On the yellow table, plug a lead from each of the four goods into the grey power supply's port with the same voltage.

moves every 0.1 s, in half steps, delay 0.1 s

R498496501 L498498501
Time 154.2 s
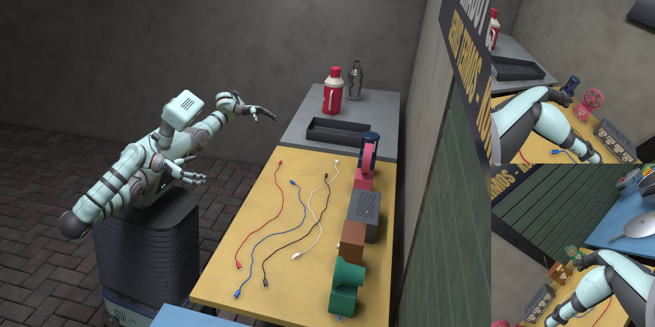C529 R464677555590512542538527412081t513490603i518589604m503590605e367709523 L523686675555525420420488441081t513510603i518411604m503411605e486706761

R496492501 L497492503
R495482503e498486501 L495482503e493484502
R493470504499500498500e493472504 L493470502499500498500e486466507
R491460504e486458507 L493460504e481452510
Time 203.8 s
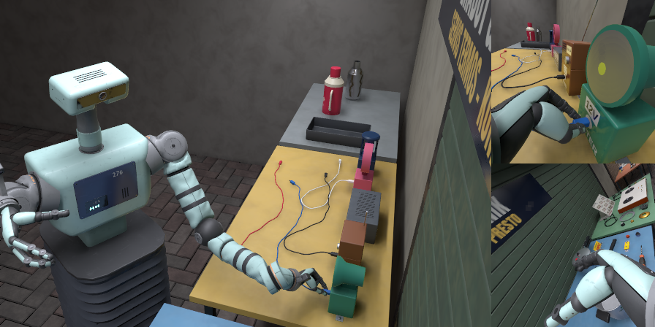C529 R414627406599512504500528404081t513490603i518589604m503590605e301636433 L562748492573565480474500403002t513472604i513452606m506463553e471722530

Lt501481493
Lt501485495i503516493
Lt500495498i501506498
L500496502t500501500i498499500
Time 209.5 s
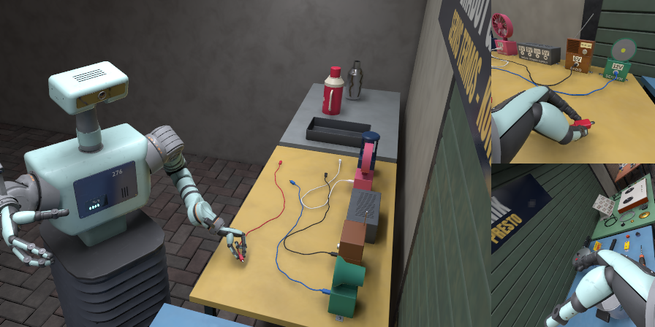C529 R414626406599512504500528404081t513490603i518589604m503590605e301636434 L500748535530563428408500461004t513476605i514455606m506463554e434714624

L578458576500474500500t501487496i502511495e518478519
L581466579500472500500t502486496i503513495e521480516
L583474581500472500500t502484495i503515494e522482512
L583480581502472499500t502483494i502517492e523486508
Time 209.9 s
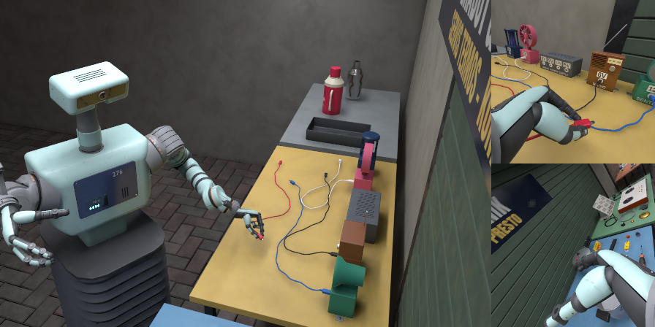C529 R414626406599512504500527404081t513490603i518589604m503590605e301636433 L516739551542563435417499445004t513475604i515455606m506462553e438708629

L584486581502472499500t503481493i500519490e519500499
L584492581500472498500e514516487
L584498583500472500500t506482493i501518491
L584500583502472500500i503518492
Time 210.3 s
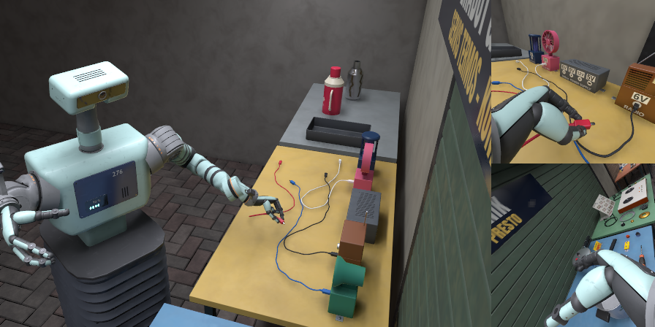C529 R414626406599512504500528404081t513490603i518589604m503590605e301636433 L535736569554564445430499429004t512475604i514455605m506462553e443707629

L586504584502472499500e542504488
L586508584502472499500e547502487
L584510581502472500500t500482494e550504482
L583514581502472500500e553508477
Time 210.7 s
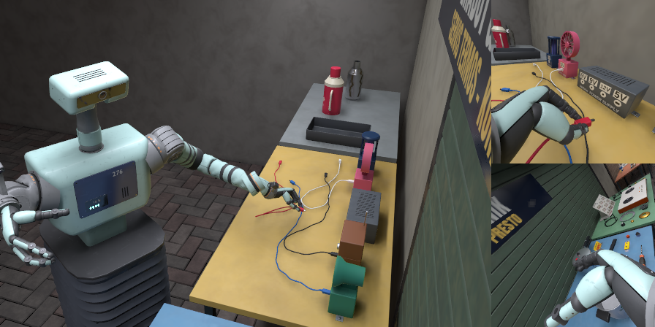C529 R414626406599512504500527404081t513490603i518589604m503590605e301636434 L555737588564564458445500416003t516474604i514454606m506462553e451708627

L588520574502472500500e564510469
L593526563500472500500e575512455
L587530541502474499500e576514443
L577530515502480499500
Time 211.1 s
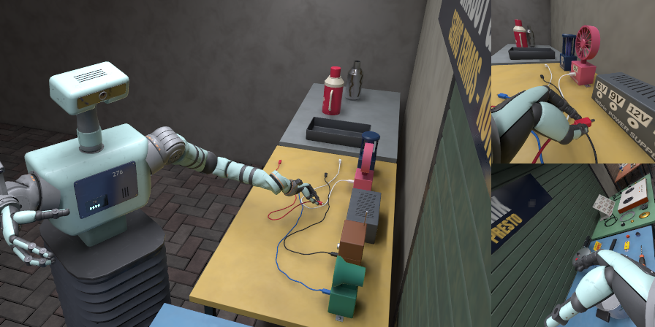C529 R414626406599512504500527404081t513490603i518589604m503590605e301636433 L575742604571565471463499407003t515474604i515454606m506462553e465709620

L558524498502486500500
L535516492502490500500
L516506496
L504500499500498500500t499485495i502517493
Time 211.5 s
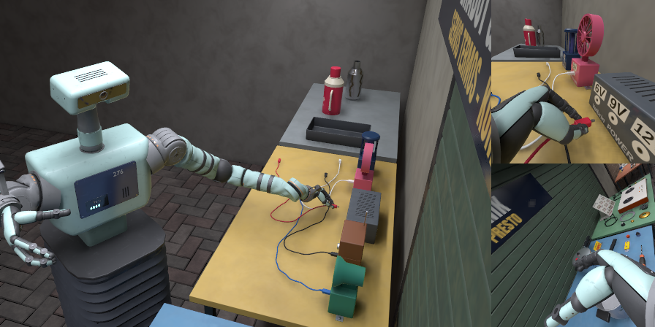C529 R415626406599512504500528404081t513490603i518589604m503590605e301636433 L588748606573565481474500403003t515474604i515454606m506462553e478711609

Lt499491498i501511496
Lt499493498i501509496
Lt500492498
Li501509497
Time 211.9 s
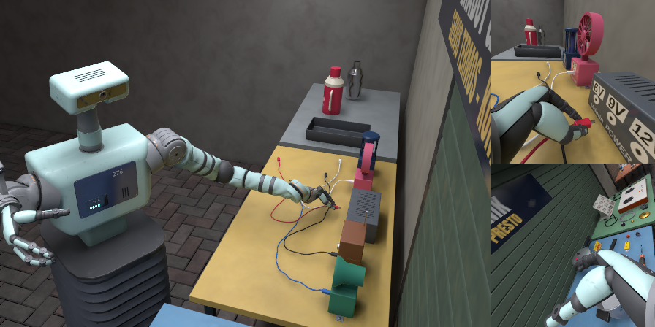C529 R414626406599512504500527404081t513490603i518589604m503590605e301636434 L589749606574565481475500403004t514475604i514455606m506462553e479711607

L496496499
hold
L496496499
hold
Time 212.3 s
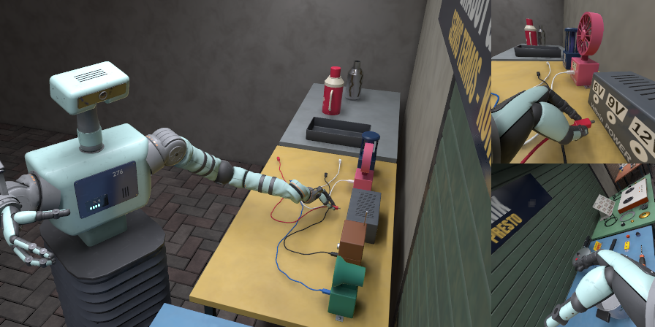C529 R415626406599512504500528404081t513490603i518589604m503590605e301636434 L589749605574565481475500403005t514475604i514454606m506462553e479712607

hold
L500494500
L509494498
L517494496
L522494493500498500500
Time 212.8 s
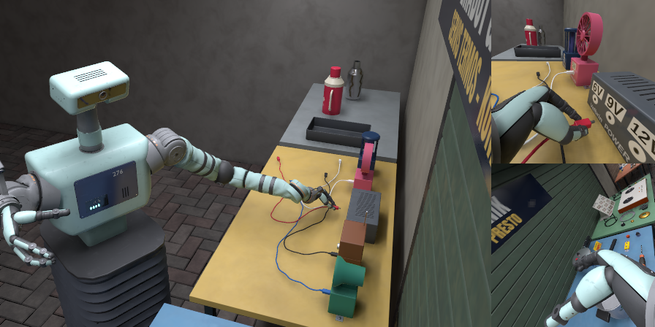C529 R414626406599512504500527404081t513490603i518589604m503590605e301636434 L589748605574565481475500403005t514476604i514454606m506462553e479711607

L523494491
L518494492
L513494497
L511494499
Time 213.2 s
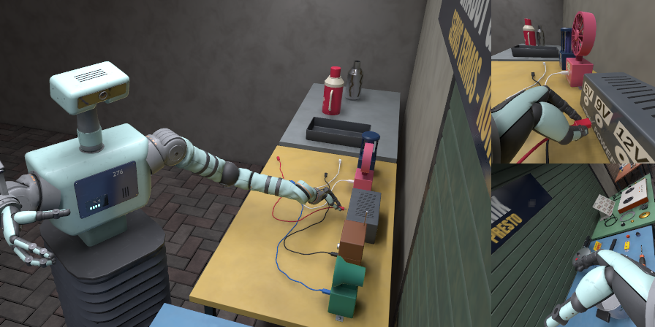C529 R415626406599512504500528404081t513490603i518589604m503590605e301636434 L595748603574565482476500403005t514476604i514454606m506462553e484710602

L508496500
L507496498
L505496497
L505496495t502489497i502510496
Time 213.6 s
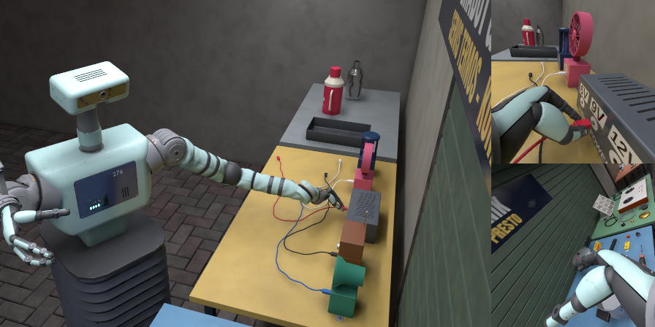C529 R414626406599512504500527404081t513490603i518589604m503590605e301636433 L597748603574565482476500403005t513475604i514454606m506462553e487710600

L505498495t503487496i502512495
L503498497t503485495i502514494
L503498497498500500500t503484495i502516493
Lt503482494i503518492
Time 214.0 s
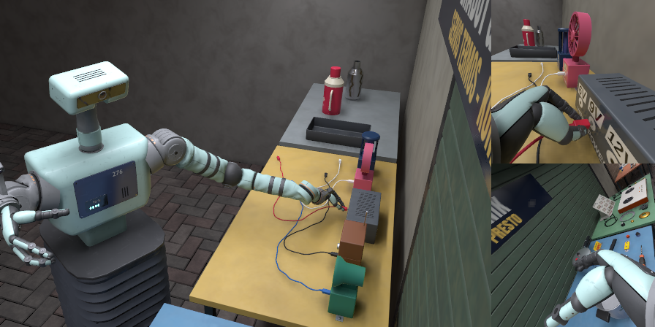C529 R414626406599512504500527404081t513490603i518589604m503590605e301636434 L597748603574565482476501403004t513475604i514454606m506462553e487709600

Li503519491
hold
Lt504482494
hold
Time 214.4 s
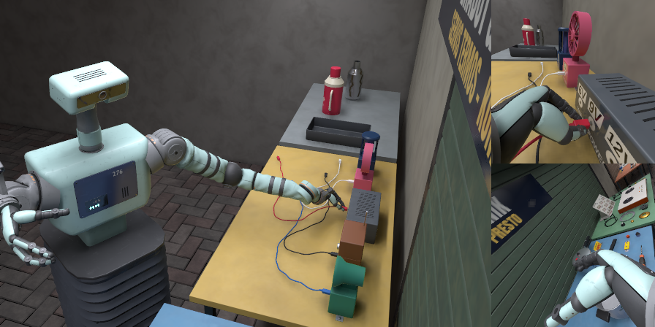C529 R414626406599512504500527404081t513490603i518589604m503590605e301636434 L598748603574565482476500403003t512474604i514455606m506462553e487709600

hold
hold
L503498497t506473488i506526485
L507500496t506467483i507531480
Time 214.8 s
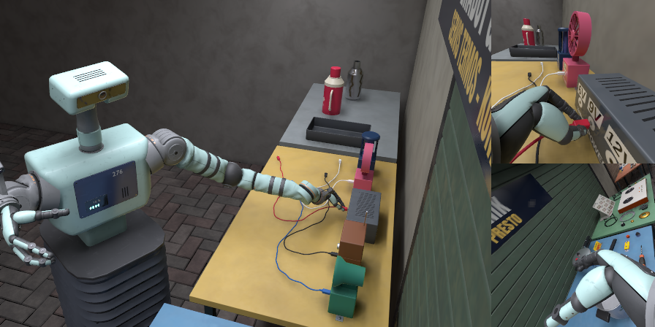C529 R414626406599512504500527404081t513490603i518589604m503590605e301636434 L598748603574565482476500403004t512474604i514455605m506462553e487709600

L510500494t507466482i508533479
L513500491
L514502487t507467483
L516502487
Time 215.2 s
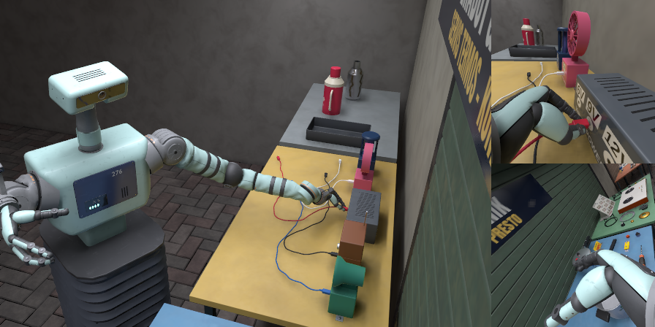C529 R414626406599512504501527404081t513490603i518589604m503590605e301636433 L598748602574565482476500403002t512472603i514454606m506462553e489709598

hold
Lt505469484i508536477
hold
hold
L505498495t506473488i507532481
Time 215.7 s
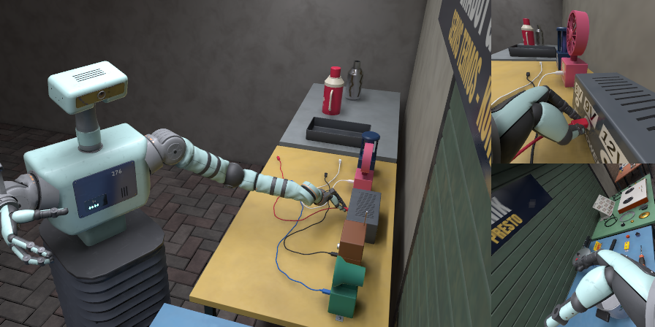C529 R414626407599512504501527404081t513490603i518589604m503590605e301636433 L599748602574565482476500403002t511472603i513453606m506462553e489709597

L500498498t505476490i506530484
L498498500t505478491i506528486
L498496501t504479492i505526487
L498496501t504480492i505524488
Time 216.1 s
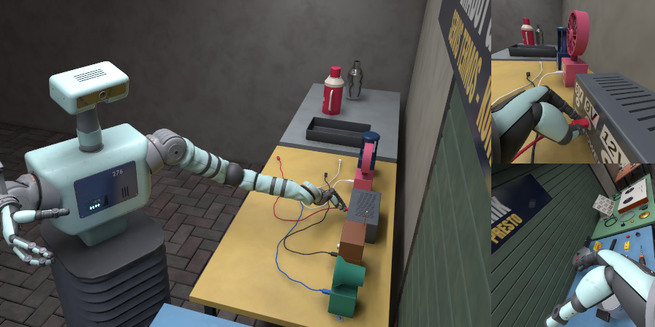C529 R414626406599512504500527404081t513490603i518589604m503590605e301636434 L599748602574565482476500403002t511473603i513454606m506462553e488709598

L498496500t503480493i504523489
Lt503480493i504522490
Lt503481493
Lt502485495i502516493
Lt501495499i501506498
L498492500t499501500i497500500
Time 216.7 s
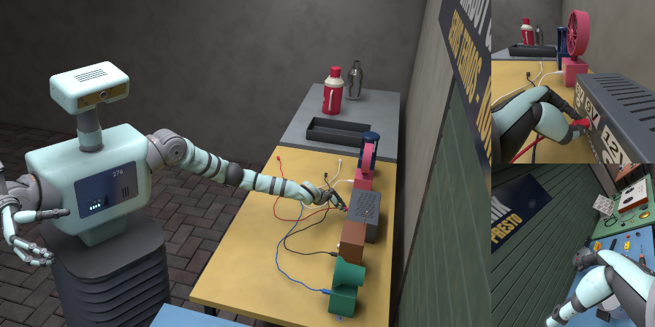C529 R415626406599512504500527404081t513490603i518589604m503590605e301636434 L599748602574565482476500403003t512474604i517454606m506462553e488709598

L500490498t500501500i495498500
L498490500t501502500i498498500
L489486503t501502500i499498499e492496516
L480476507500502498500t501505500i498490500m500500501e482496530
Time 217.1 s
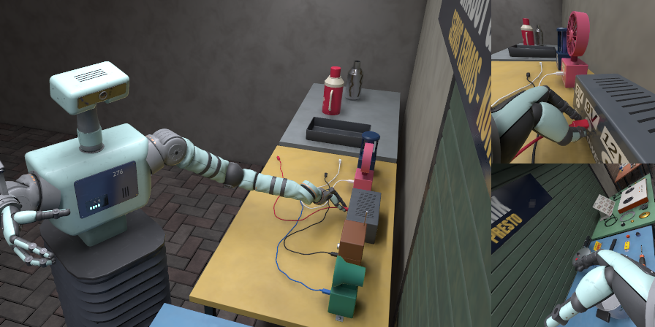C529 R415626406599512504500528404081t513490603i518589604m503590605e301636434 L599747602574565482476500403006t511476604i514453607m506462553e488709599

L462452513500506498500t501509500i498481498m500501505
L446432519498508500500t501513500i499478498m500502506
L432420524498514500500t501513500i500482498
L424414522499520498500t500508500i500492499m499500505e430466587
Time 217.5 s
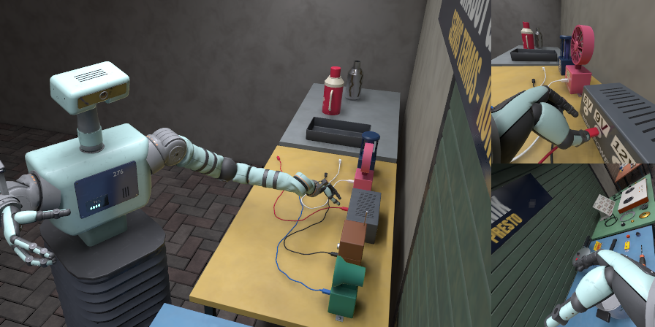C529 R415626406599512504500527404081t513490603i518589604m503590605e301636433 L591738605573565479473500404021t512485604i512438606m506463557e480708610

L422416499499524498500t500502500e430460579
L423424470498526500500e439466561
L431438439496528499500e453478540
L438450418497528497500e469486523
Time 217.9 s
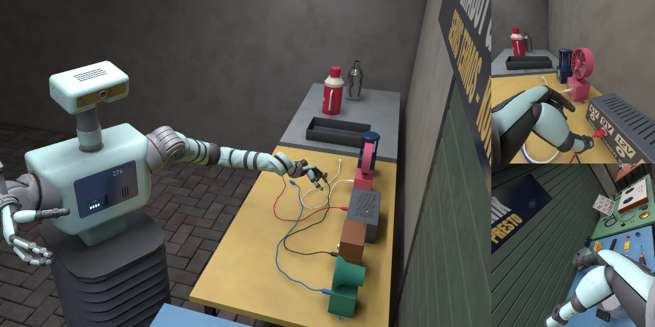C529 R414626407599512504500527404081t513490603i518589604m503590605e301636434 L574721604569563466457499410032t513492604i513430605m505464562e465701626

L445458408497526497500e485492511
L449464402498524500500e497498503
L451466401498524500500e507498498
L451464401496524499500e514498495
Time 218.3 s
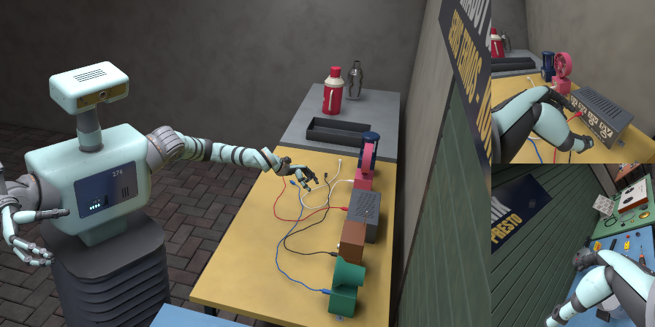C529 R414626406599512504500527404081t513490603i518589604m503590605e301636434 L561712583562562452440499420032t513491604i512430605m505463562e461699629

L449464400496524499500e520496493
L449464400496524499500e527496490
L451464401496526499500e535496484
L451464401497526497500e541496477
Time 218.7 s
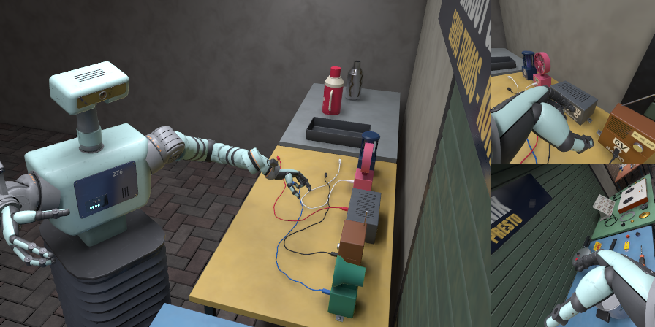C529 R414626406599512504500527404081t513490603i518589604m503590605e301636434 L550704561554560441427498431032t513491604i512430605m505463562e466699627

L451464401497524497500e548494473
L451464401498524500500e558488467
L451464401498524500500e564486461
L452464403496524499500e564490452
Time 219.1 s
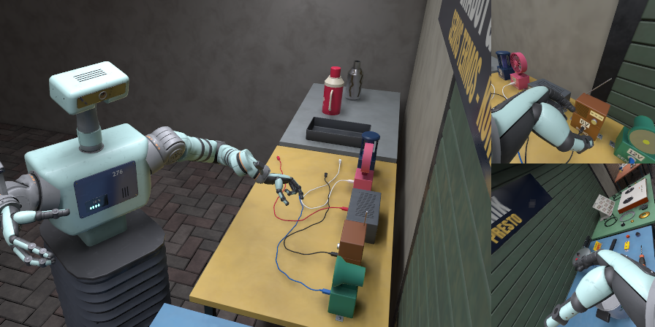C529 R414626406599512504500528404081t513490603i518589604m503590605e301636434 L539697539543559431416498446032t513491604i512430605m505463562e476698621

L459468417496522499500e553502447
L464472429498518500500e550490457
L465472433498518500500e566396486
L464470425498520500500e575352482
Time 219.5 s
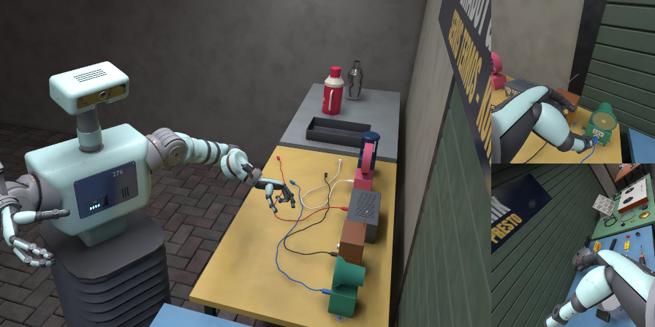C529 R414627406599512504500528404081t513490603i518589604m503590605e301636434 L529691520533557425409498459032t513491604i512430605m505463562e489696611

L458468413498522500500
L451464407496522499500e550520408
L449462402496524499500e535584379
L449462400498526500500e518604358
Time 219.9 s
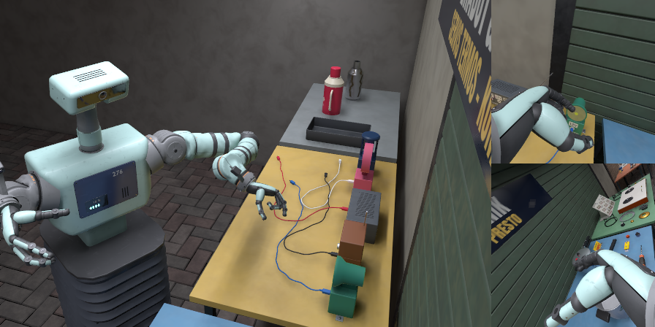C529 R414626406599512504500528404081t513490603i518589604m503590605e301636434 L520685501522556420404499473032t513491604i512430605m505463562e504681599

L449464400496524499500e498596347
L449464402497524497500e479580346
L450464405497524497500e477546364
L455468416496520499500e488508400
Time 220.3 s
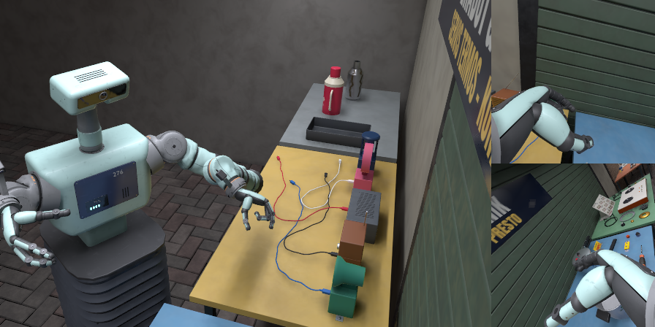C529 R415626406599512504500528404081t513490603i518589604m503590605e301636433 L509677478507555417400499492032t513491604i512430605m505463562e504701565

L463474433496516499500
L476480455498512500500
L486488476498508500500
L492492490
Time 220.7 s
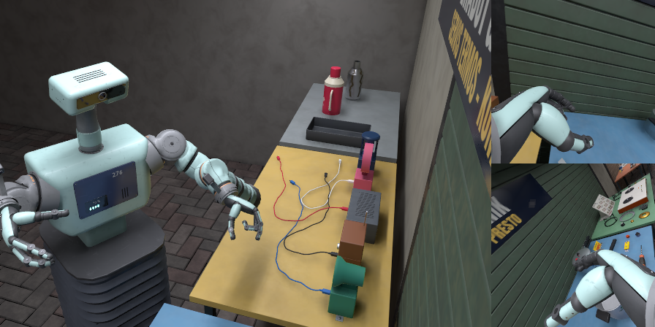C529 R414626406599512504500528404081t513490603i518589604m503590605e301636433 L500672462497554416400500504032t513491604i512430605m505463562e502701548

hold
hold
hold
hold
L501498504
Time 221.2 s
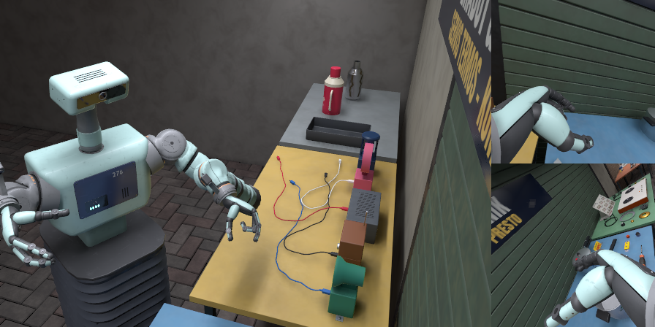C529 R414626406599512504500528404081t513490603i518589604m503590605e301636433 L499671460495553415400501506032t513491604i512430605m505463562e502700546

L502498507
hold
hold
hold
hold
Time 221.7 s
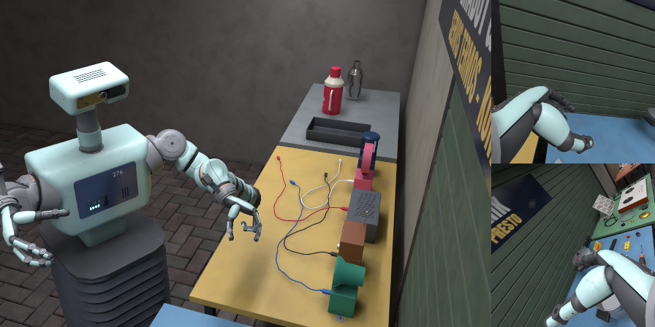C529 R414626406599512504500528404081t513490603i518589604m503590605e301636433 L500671461495553415400501506032t513491604i512430605m505463562e502700547

R500498506505498497500
R503502511516496494500
R508504518528494489500
R510506525539492483500
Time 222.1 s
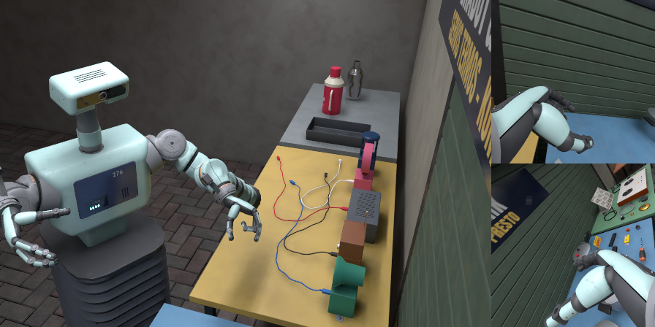C529 R415627407599508507504536407081t513490603i518589604m503590605e301636433 L500671461495553415400501506032t513491604i512430605m505463562e502700547

R512508532553490478500
R515506537566490476500
R516502541580490471500
R516498543593490468500e501506494
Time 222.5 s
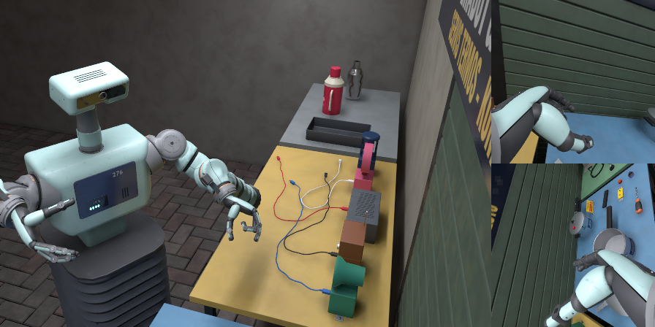C529 R418628414598486512519571432081t513490603i518589604m503590605e301636433 L500671461495553415400501506032t513491604i512430605m505463562e502700547

R514494541603490467500e502510492
R511490536614492467500e501508494
R509486531626494468500e504508493
R509480523636496469500e502510490
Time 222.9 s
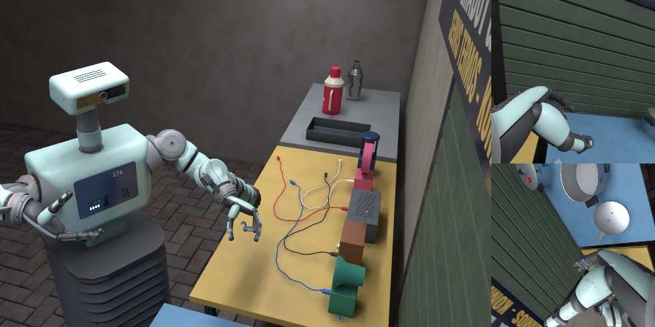C529 R422626421590457492543590507081t513490603i518589604m503590605e301637432 L500671461495553415400501506032t513491604i512430605m505463562e502700547

R507480512644496471500e504510491
R506484501650498472500
R504488491653500475500
R503496482655502476500
